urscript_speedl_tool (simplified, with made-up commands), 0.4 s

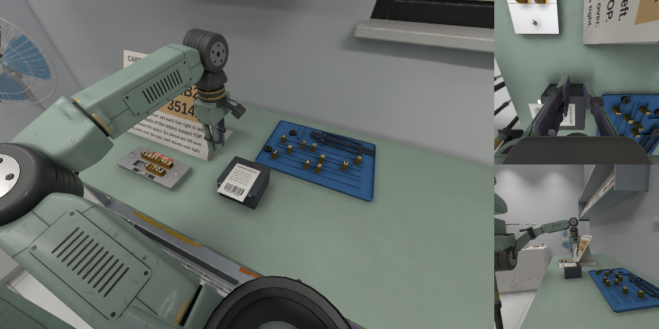R -83 375 440, 0 100 0, 44 0 90, 24. Base. Head 21 46. Camera 1320, 0 73 69, 100 0 0

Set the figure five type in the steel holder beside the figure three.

speedl(in_tool([-0.246, 0.121, 0.006, 0.00, 0.00, -0.01]), a=5)
rq_move(205)
set_base([0.000, 0.000, 0.000])
set_head([0.00, 0.00])
